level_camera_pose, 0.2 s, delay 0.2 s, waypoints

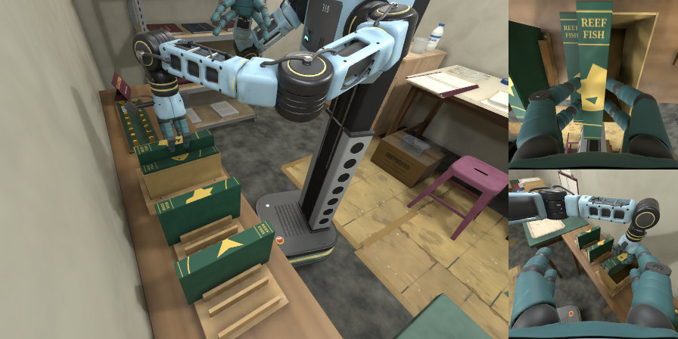R -24 134 680, -7 43 -90, -100 -1 7, 112, tips 19 -66 131, 19 66 131, -19 66 131, -19 -66 131. L -184 372 503, 2 100 -3, -51 4 86, 26, tips 19 21 130, 19 -21 131, -19 -22 131, -19 21 131. Base. Camera 556, 4 68 74, 100 -6 0
R494533420493543410400499507112t500500500i500500500m500500500r500500500 L454593376502600497449504586026t500500500i500500500m500500500r500500500 B500500500

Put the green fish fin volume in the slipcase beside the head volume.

L454598376502600496449504586012t500479492i500534482m500534482r500467484
